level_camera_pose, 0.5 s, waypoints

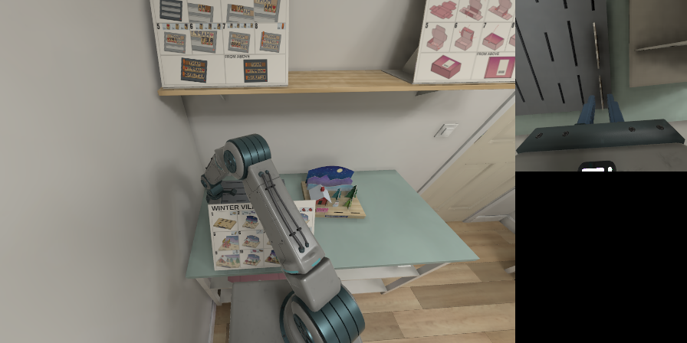R -193 741 508, 1 100 0, 3 0 -100, 22. Base. Head -3 43. Camera 809, 0 68 73, 100 0 0
R452685377501600500503500400022 B500500500 E500500

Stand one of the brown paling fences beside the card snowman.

R452693377500600500503500400022
